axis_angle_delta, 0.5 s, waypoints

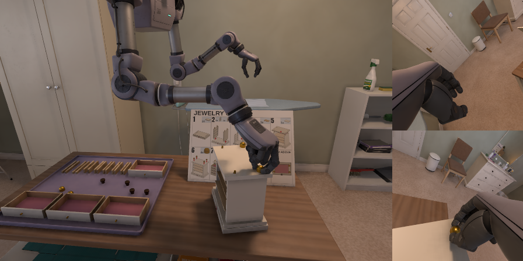R 477 -407 1027, 0 1 -100, 90 -43 -1, 11, tips 15 33 124, 22 59 125, 5 59 125, -12 41 57, -27 39 52. L 447 300 1191, 11 6 -99, -99 8 -10, 25, tips 15 -27 124, 22 -67 125, 5 -66 125, -13 -67 122, -32 -68 110. Base. Camera 429 -957 1329, -21 91 -35, 97 22 -2

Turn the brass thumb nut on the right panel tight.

right position: 0.1 -0.1 0.0; rotation: -0.01 0.01 -1.00 65.0; gripper: 0.0; thumb: 0.3 1.6 -0.5; index: -0.1 -0.9 -0.3; middle: 0.0 -0.8 -0.4; ring: 0.0 0.1 -0.1; little: 0.0 0.1 -0.1
left position: 0.0 -0.1 0.0; gripper: 2.5; thumb: 0.0 0.0 0.0; index: 0.0 0.0 0.1; middle: 0.0 0.0 0.0; ring: 0.0 0.0 0.0; little: 0.0 0.0 0.0
base: 0.0 0.0 0.0
